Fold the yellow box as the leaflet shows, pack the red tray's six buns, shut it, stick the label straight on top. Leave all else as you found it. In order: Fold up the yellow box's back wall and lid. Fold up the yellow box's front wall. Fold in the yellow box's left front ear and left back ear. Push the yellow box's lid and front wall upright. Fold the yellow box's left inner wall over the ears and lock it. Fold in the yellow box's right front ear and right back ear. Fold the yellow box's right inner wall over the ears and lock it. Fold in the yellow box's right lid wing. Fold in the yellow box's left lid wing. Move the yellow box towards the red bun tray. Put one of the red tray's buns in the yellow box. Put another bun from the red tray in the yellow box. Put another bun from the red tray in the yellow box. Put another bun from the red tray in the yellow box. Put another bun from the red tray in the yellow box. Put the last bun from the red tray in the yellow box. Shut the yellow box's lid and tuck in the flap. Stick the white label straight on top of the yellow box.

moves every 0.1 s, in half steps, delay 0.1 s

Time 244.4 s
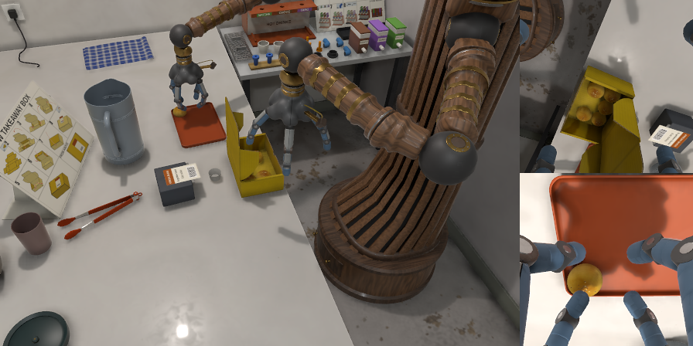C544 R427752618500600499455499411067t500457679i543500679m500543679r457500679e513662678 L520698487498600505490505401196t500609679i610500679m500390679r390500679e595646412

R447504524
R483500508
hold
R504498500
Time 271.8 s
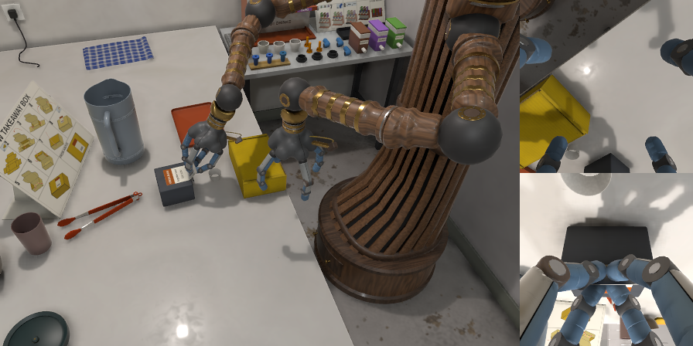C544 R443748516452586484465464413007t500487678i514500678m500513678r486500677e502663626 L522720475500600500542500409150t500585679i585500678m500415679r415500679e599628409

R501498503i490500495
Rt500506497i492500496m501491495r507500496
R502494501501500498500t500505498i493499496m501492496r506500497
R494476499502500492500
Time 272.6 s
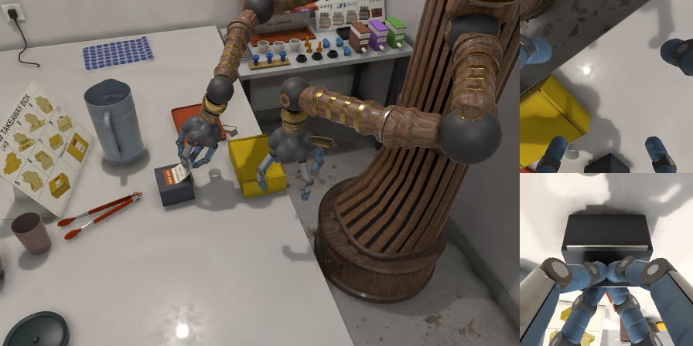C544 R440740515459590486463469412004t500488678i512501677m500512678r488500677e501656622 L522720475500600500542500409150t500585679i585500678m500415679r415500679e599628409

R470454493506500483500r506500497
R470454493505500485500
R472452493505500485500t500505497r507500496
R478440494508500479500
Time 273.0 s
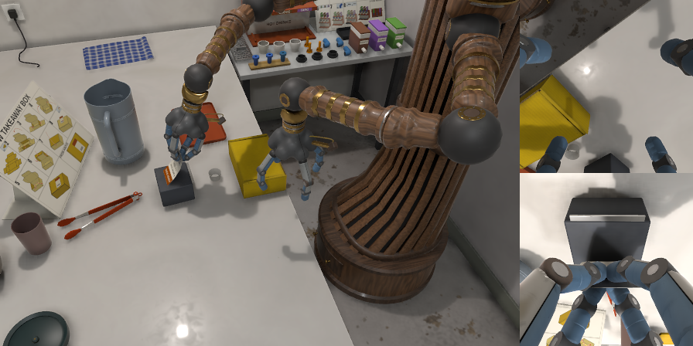C544 R434731513471595490459478411004t500488678i512500677m500512678r488500678e501650613 L522720475500600500542500409150t500585679i585500678m500415679r415500679e599628409

R486432496508500473500
R495452497506500483500i493500496m499491495
R502484501503500495500i494500497m499492496
Rt500504498r506500497
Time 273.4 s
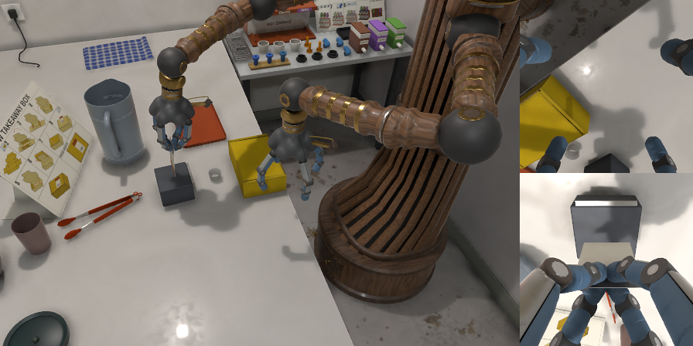C544 R430719511486599495457490410004t500489678i512500677m500512678r488500677e503643599 L522720475500600500542500409150t500585679i585500678m500415679r415500679e599628409

hold
R500498504
Rr506501497
R516498508e497498505 L502498501
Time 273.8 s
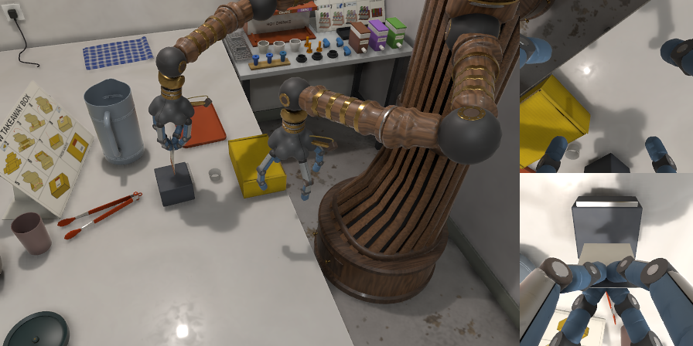C544 R430719511487599496457490410004t500488678i512500677m500512678r488500677e503643599 L522720475500600500542500409150t500585679i585500678m500415679r415500679e599628409

R542496518499502502500e488502543
R561496529498502504500e485506570
R575498533498502504500e487508574
R585498536498502504500t500506497i493500497m499491495r508501496e492512574
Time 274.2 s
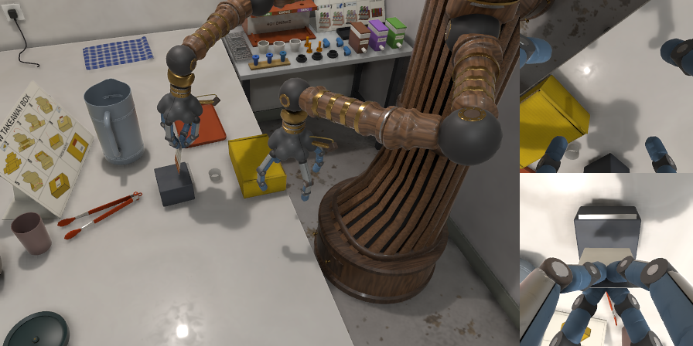C544 R438719514485599495456489411004t500488678i512500677m500512678r488500678e500643610 L522720475500600500542500409150t500585679i585500678m500415679r415500679e599628409

R593498537498502504500t500507496i491500496m499489494r509501495e495512575
R598500540497502505500i491500495m499489493e498514570
R602502542497502507500e502514572
R604504542497502507500e504514566
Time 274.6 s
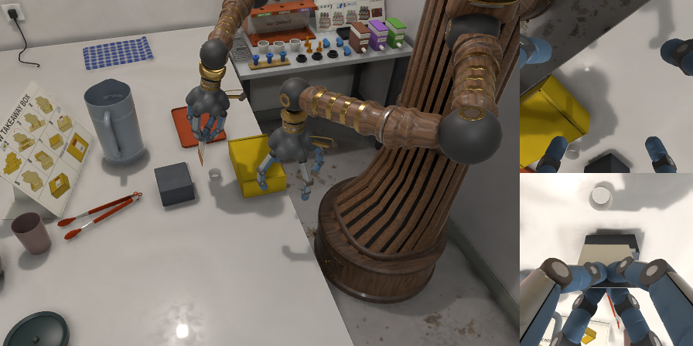C544 R457719523479598494455485412003t500489678i511501678m499512678r488500677e498645628 L522720475500600500542500409150t500585679i585500678m500415679r415500679e599628409

R601504543498504510500e506514554
R592508539497504516500e506514543
R586514534493502523500e507516537
R579520530493502530500
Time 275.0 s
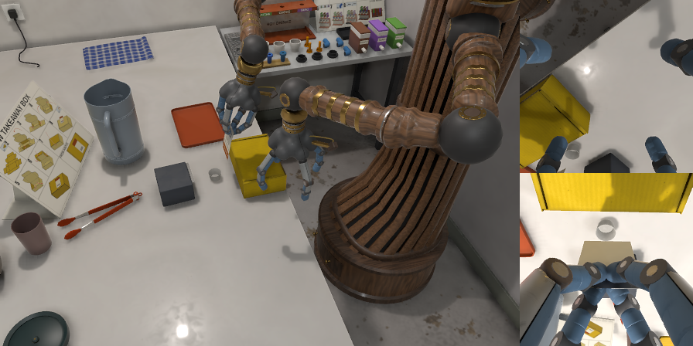C544 R478720531469595491455477414003t500489678i511501677m499511678r488500677e499647642 L522720475500600500542500409150t500585679i585500678m500415679r415500679e599628409

R575522529493502534500
R573522528493502534500
R562518523493500530500e504524495
R536510513494500517500t500506497i493499497m499491495e503512495
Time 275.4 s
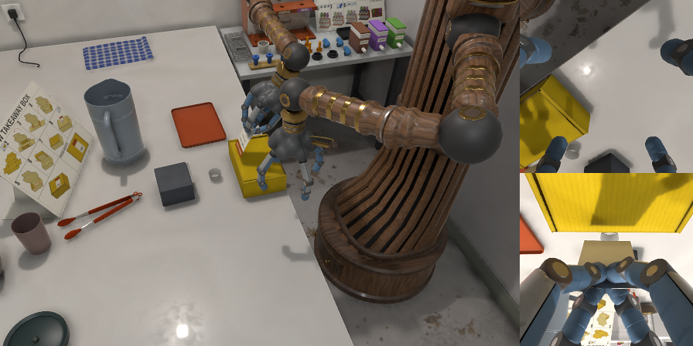C544 R494724538446583486462461416003t500489678i511501677m499511678r488500677e501653646 L522720475500600500542500409150t500585679i585500678m500415679r415500679e599628409

Rt500504497i496499498m499493496r506501497
hold
hold
hold
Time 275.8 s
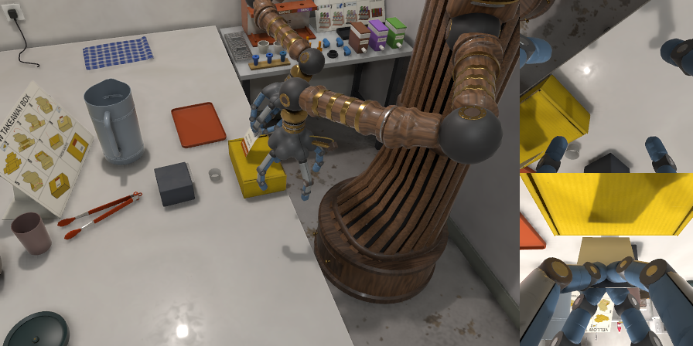C544 R498725539440578484465456417004t500489678i511500678m499512678r488500678e501654646 L522720475500600500542500409150t500585679i585500678m500415679r415500679e599628409

hold
L501496503
hold
hold
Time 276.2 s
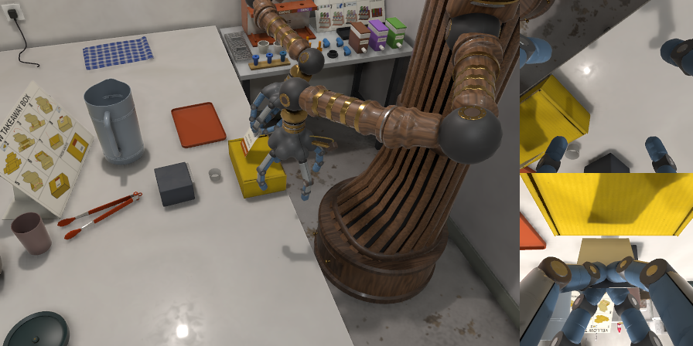C544 R498725539440579484465456417004t500488678i512500678m499512678r488500678e501654646 L522720475500600500542500409150t500585679i585500678m500415679r415500679e599628409

R503518504497500512500
R506536505494502522500
R513540506496500518500t500505497i494500496m499492495r507500496
R517538506498500508500e505524489
